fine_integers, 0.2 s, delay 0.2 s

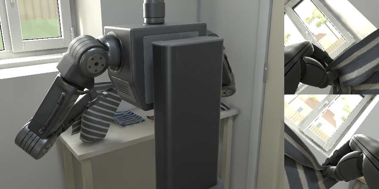R 520 -132 1071, 80 17 -57, 56 12 82, 0, tips 13 34 105, 20 41 105, 4 41 106, -11 39 102, -23 40 92. L 520 74 1071, 81 -14 -57, -57 9 -82, 0, tips 13 -40 102, 18 -49 106, 3 -46 104, -11 -42 102, -23 -44 92. Base. Camera -725 532 1420, 82 -50 -29, -53 -85 -3
51985,-13171,107143,14933,18351,9563,0,1278,3440,10506,2010,4073,10511,364,4092,10599,-1056,3853,10230,-2308,3981,9196,52031,7393,107105,-15207,18041,-9446,0,1296,-3996,10160,1832,-4859,10552,328,-4646,10411,-1079,-4243,10210,-2341,-4390,9198,0,0,0

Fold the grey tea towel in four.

55629,-11521,108347,15043,18231,9502,0,1474,5838,9383,1615,2794,9865,412,3322,10184,-1056,3846,10230,-2262,4005,9184,55614,9049,108380,-15304,17928,-9375,0,1446,-5133,9627,1738,-3700,10118,383,-4315,10262,-1079,-4300,10208,-2324,-4453,9196,0,22,0
